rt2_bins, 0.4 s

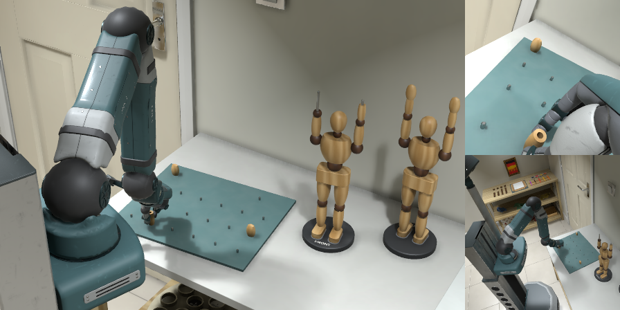R 375 292 32, -9 26 -96, 95 33 0, 5, tips 15 32 124, 16 59 126, 7 44 69. Camera -395 -1052 1194, 51 67 -54, 80 -60 0

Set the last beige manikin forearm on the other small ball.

0 129 127 171 128 128 128 255 128 128 128 128 128 128 128 128 125
